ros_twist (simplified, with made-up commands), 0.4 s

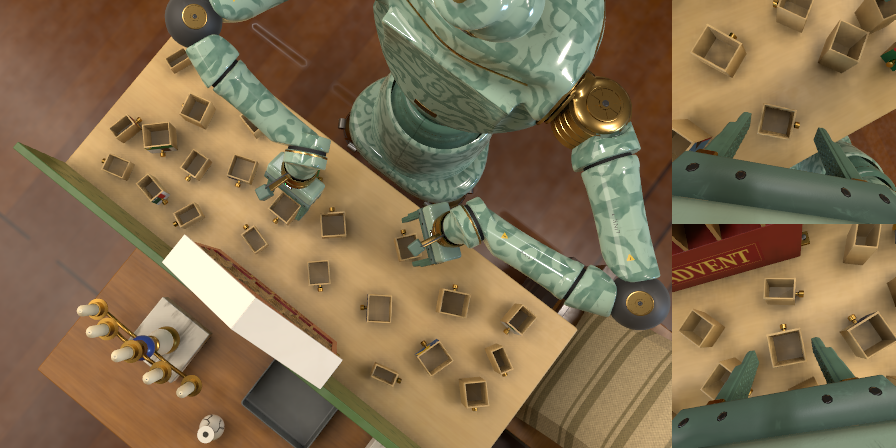R 504 -108 80, 42 -1 -91, -1 -100 0, 70. L 402 153 80, 32 -26 -91, -63 -78 0, 83. Base. Camera 569 84 1335, -8 -6 -100, -62 79 0

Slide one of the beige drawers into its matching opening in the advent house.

right_twist: {linear: {x: 0.001, y: 0.001, z: -0.009}, angular: {x: 0.00, y: 0.00, z: 0.00}}
right_gripper: {position: 0.070}
left_twist: {linear: {x: -0.002, y: 0.001, z: -0.008}, angular: {x: 0.00, y: 0.00, z: -0.01}}
left_gripper: {position: 0.083}
cmd_vel: {linear: {x: -0.001, y: 0.000}, angular: {z: -0.001}}
